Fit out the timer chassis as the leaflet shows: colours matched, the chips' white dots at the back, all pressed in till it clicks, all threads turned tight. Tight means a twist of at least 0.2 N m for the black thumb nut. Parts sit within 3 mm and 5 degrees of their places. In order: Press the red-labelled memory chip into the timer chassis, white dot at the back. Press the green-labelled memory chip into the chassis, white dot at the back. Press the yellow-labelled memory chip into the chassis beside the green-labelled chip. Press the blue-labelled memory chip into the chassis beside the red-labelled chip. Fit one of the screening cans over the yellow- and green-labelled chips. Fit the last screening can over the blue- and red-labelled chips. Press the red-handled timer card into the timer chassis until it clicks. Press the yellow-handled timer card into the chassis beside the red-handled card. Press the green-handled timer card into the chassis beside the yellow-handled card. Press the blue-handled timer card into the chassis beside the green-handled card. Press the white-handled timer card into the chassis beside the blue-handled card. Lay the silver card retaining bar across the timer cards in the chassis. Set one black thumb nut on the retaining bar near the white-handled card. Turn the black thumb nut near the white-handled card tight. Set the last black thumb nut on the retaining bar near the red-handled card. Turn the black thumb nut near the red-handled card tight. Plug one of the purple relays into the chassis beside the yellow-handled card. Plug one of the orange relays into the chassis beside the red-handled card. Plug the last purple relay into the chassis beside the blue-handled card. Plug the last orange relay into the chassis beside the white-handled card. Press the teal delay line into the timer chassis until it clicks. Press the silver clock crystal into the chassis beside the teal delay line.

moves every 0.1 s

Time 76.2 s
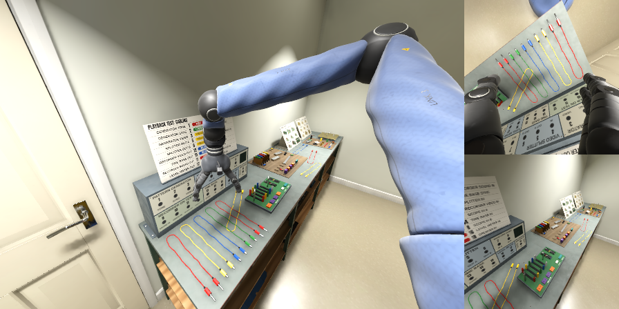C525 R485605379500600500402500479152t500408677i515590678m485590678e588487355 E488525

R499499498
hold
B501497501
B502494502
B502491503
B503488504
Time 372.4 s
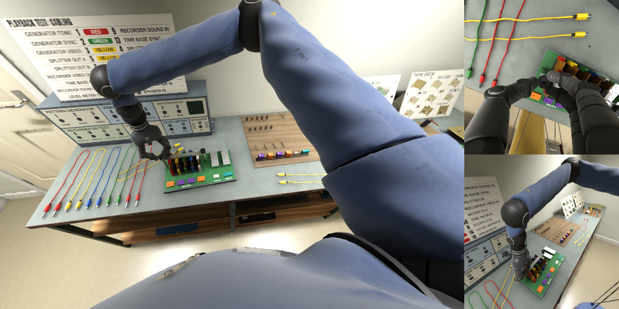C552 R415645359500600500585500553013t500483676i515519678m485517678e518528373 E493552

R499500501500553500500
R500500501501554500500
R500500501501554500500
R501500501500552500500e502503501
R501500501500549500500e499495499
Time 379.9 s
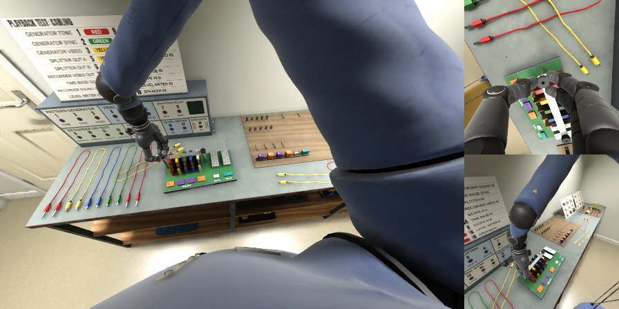C552 R416645359500600500530500595013t500482676i515517678m485517677e501486351 E493552

R499499500500555500500
R499499500500555500500
R500499500501554500500
R500499500501553500500e510522515
R500499500500553500500
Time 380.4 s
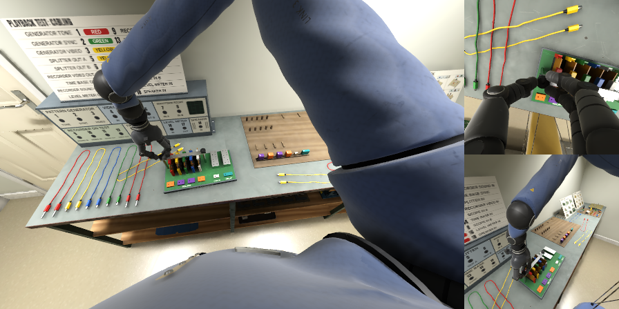C552 R415645359500600500596500529013t500482676i515517678m485517677e508498360 E493552

R500499500500553500500
R501499500500553500500
R501499500501553500500e509523512
R501499500501553500500
R501499499500553500500
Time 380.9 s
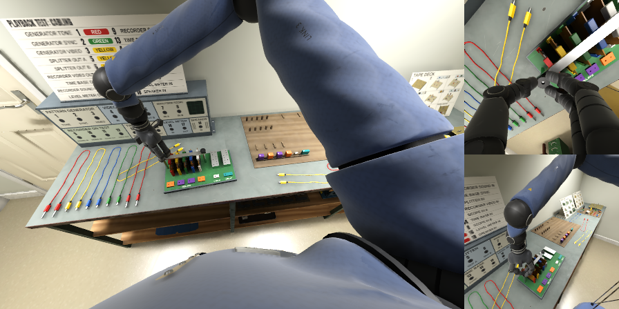C552 R415645360500600500584501446013t500482676i515517678m485517677e514510367 E493552

R501500499500553500500e508524510
R502499499500553500500
R502499499500553499500
R502500499500553500500e505522507
R502499498500552500500
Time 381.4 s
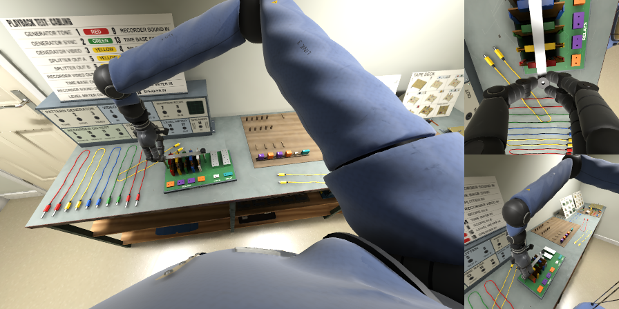C552 R416645360500600500495500400013t500482676i515517678m485517677e518521371 E493552

R501499498500551500500
R501500498500551500500
R501499497501551499500e502517504
R501499497501551499500
R501499497500551500500
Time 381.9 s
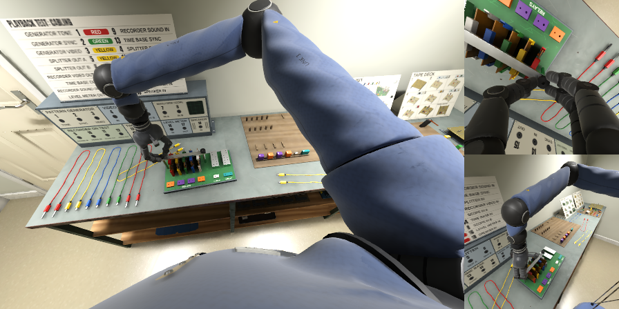C552 R417645360500600500417500444013t500482676i515517678m485517677e520531374 E493552

R501500497500549500500e503516503
R500500497500547500500
R500499497501545500500e497499499
R500499497500547500500e498497499
R499499497500549500500
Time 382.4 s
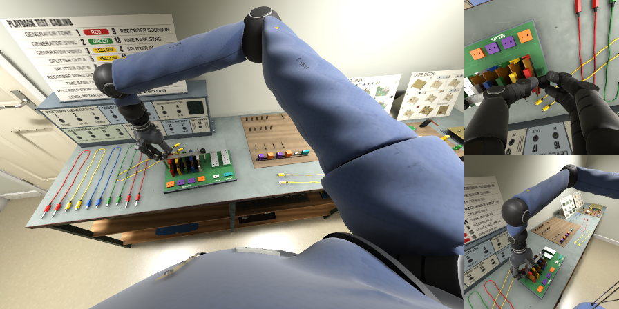C552 R417645359500600500403500526013t500482676i515518678m485518678e521534374 E493552

R499499497500549500500e501514502
R499499498501547500500t500512495m500490496e499501500
R499499498501539500500e497491498
R499499498500523500500
hold
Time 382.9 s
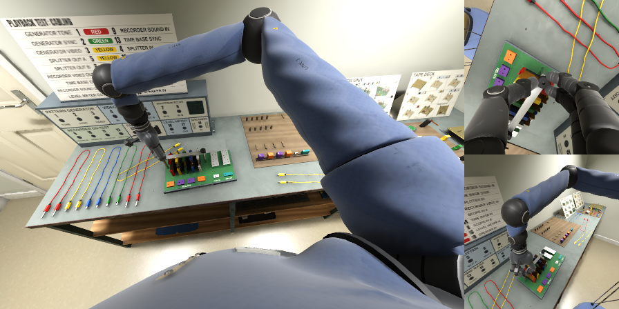C552 R417645359500600500437500578013t500482676i515518678m485517677e520535374 E493552

R500499499
hold
R500499499500497500500t500508497i500492498m500494498e499495499
R500498499500491500500t500502500i500498500m500499500e498483497
R500497499500481500500t500499500i500501500m500501500e495472494
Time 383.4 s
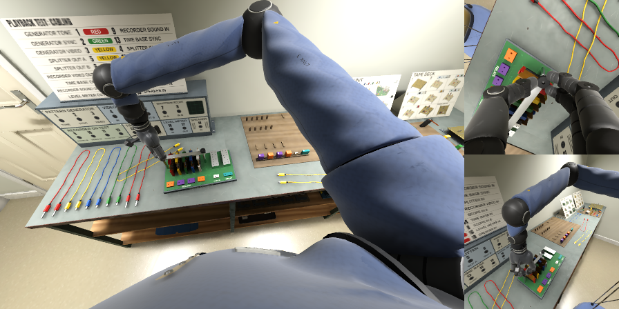C552 R416645359500600500431500573015t500481677i515519679m485518678e520532374 E493552

R500498499500466500500t500498500i500502500m500502500
R501498500500454500500t500497499i500503499m500503499
R501499500500450500500e496482495
R500499500500450500500t500498500i500502500m500502500
R499499500500451500500i500501500
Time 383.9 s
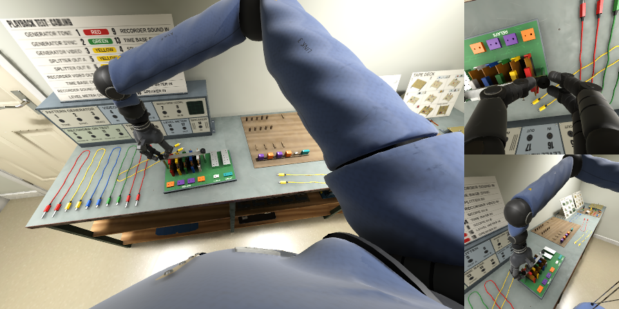C552 R417645359500600500400500499021t500478676i515522678m485522677e518520371 E493552

R499499501500453500500t500499500i500501500e495483494
R500498501500455500500t500499500e496488495
R499498500500454500500t500498500
R499499499500451500500
R499498500500448500500
